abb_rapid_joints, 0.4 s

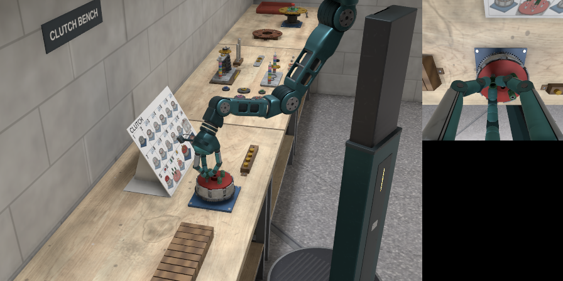R joints -67 28 76 14 -66 159, 264 488 972, 0 0 -100, -6 -100 0, 11, tips 0 -13 152, 13 7 152, -12 7 153. Torso joints 826. Base. Camera -763 1592 1905, 59 -65 -47, -75 -67 -2
MoveAbsJ [-66.8,28.0,75.5,13.6,-65.8,158.9], vmax, fine, tool0;
g_MoveTo 11.5;
Set_thumb [0.0,-13.2,152.1];
Set_index [12.8,7.4,152.5];
Set_middle [-12.3,7.1,152.5];
Set_torso [825.6];
Set_base [0.0,0.0,0.0];

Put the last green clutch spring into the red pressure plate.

MoveAbsJ [-66.8,27.9,73.6,13.8,-63.8,158.3], vmax, fine, tool0;
g_MoveTo 0.0;
Set_thumb [0.0,-5.5,148.6];
Set_index [1.4,0.7,146.1];
Set_middle [-0.8,0.4,146.1];
